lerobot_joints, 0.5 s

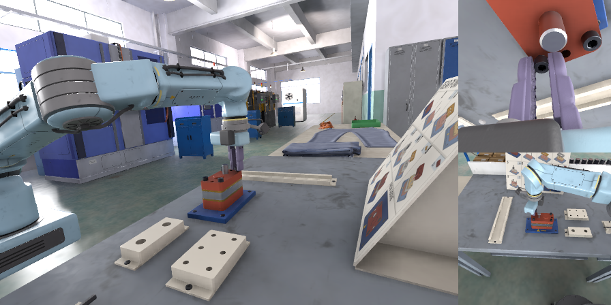R joints -86 -73 -95 77 -107 109 144, 365 -526 94, -1 0 -100, 29 96 0, 11. Torso joints 501. Camera -171 -785 237, 87 46 -18, 45 -89 -8
{"j1.pos": -85.8, "j2.pos": -72.7, "j3.pos": -95.1, "j4.pos": 77.1, "j5.pos": -107.0, "j6.pos": 108.6, "j7.pos": 143.8, "grip.pos": 16, "t1.pos": 500.7}

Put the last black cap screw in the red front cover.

{"j1.pos": -85.5, "j2.pos": -74.4, "j3.pos": -92.6, "j4.pos": 77.3, "j5.pos": -110.3, "j6.pos": 111.1, "j7.pos": 164.2, "grip.pos": 0, "t1.pos": 500.7}
